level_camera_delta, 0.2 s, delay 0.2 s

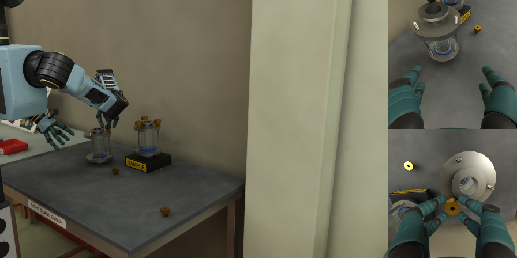R -391 441 1660, 0 100 0, -73 0 68, 20, tips 19 -19 131, 19 18 131, -19 18 131, -19 -17 131. L -583 501 1620, 70 72 0, -5 4 -100, 108, tips 19 62 131, 19 -62 131, -19 -62 131, -19 62 131. Base. Camera 617, 0 27 96, 100 0 0

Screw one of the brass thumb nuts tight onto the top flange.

R500500500500400500501t500500500i500501500m500501500r500498500 L541521513500486456501t500500500i500500499m500500499 B500500500
